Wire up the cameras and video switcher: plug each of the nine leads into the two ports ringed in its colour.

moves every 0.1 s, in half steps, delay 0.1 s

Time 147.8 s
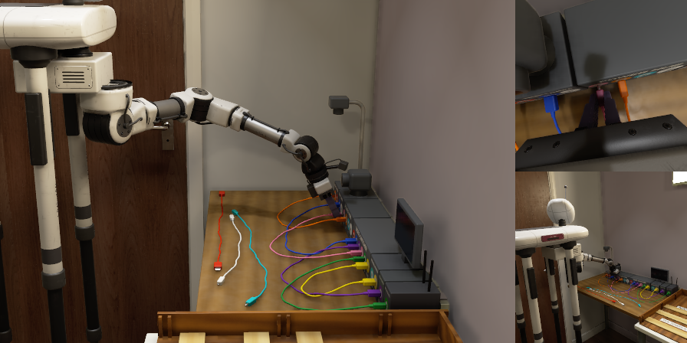C516 R562669718544590501502500400012e454588743

R519500500500500496500
R524502501e511502495
R522502501500500493500
hold
R514502500500500496500
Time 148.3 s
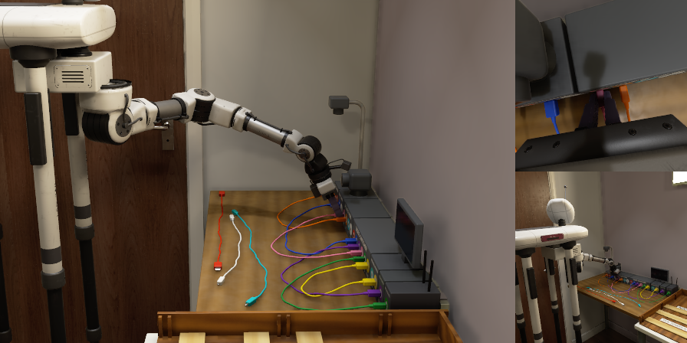C516 R564669718544590501502500400012e455588742

hold
hold
R507500500501500497500
R503500501500500500510
R500500500500500500508
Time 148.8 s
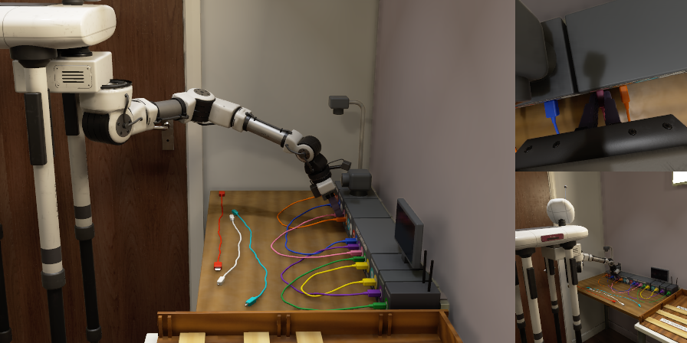C516 R564669718544590501502500400012e455588742

hold
hold
R500498500
R493484500
R485468502500498500500
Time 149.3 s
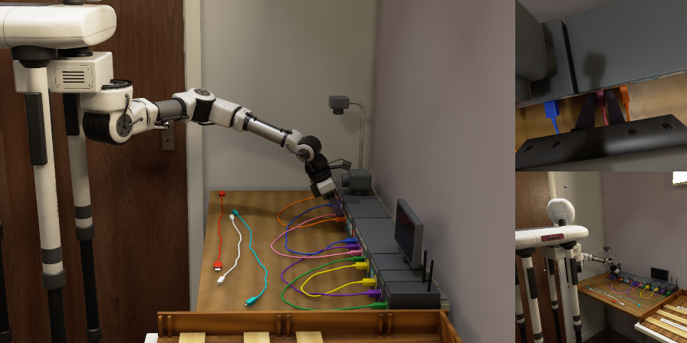C516 R564669718544590501502500400020e455588742

R469458507501488502500
R455460512499478503504e468454517
R447474517498468501500
R447490521498464501500
R446498522499462503500
